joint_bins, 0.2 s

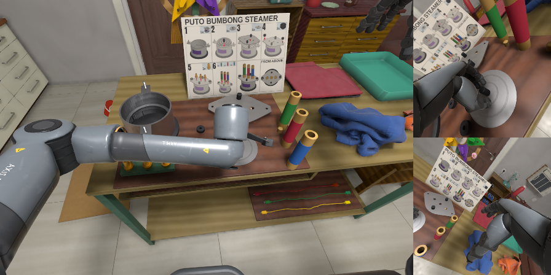R joints 51 121 -27 119 109 -66 29, 495 -382 1162, 0 0 -100, 100 0 0, 96, tips 17 -13 122, 29 106 124, 6 107 125, -18 107 121. L joints 68 28 -81 109 32 -77 81, 501 -125 839, 1 1 -100, -94 34 -1, 35, tips 17 -21 123, 26 -72 124, 6 -73 124, -15 -73 121. Torso joints 577. Camera 127 -5 1327, 64 -4 -77, -6 -100 0

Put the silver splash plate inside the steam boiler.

128 128 128 128 128 128 128 255 128 128 128 128 128 128 128 128 128 128 128 128 128 128 128 128 128 128 128 72 128 126 128 128 130 128 128 131 128 128 131 128 128
